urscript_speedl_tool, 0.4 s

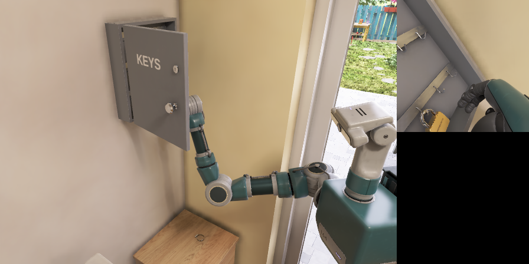R -151 409 1104, -84 32 44, 46 -2 89, 54, tips 15 12 124, 24 81 125, 6 81 126, -10 40 66, -22 39 59. Camera 1761, 0 45 89, 100 0 0

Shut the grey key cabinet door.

speedl(in_tool([-0.015, -0.005, -0.048, 0.00, 0.00, 0.00]), a=5)
rq_move(110)
set_thumb([0.000, 0.000, 0.000])
set_index([0.000, 0.000, 0.000])
set_middle([0.000, 0.000, 0.000])
set_ring([0.000, 0.000, 0.000])
set_little([0.000, 0.000, 0.000])
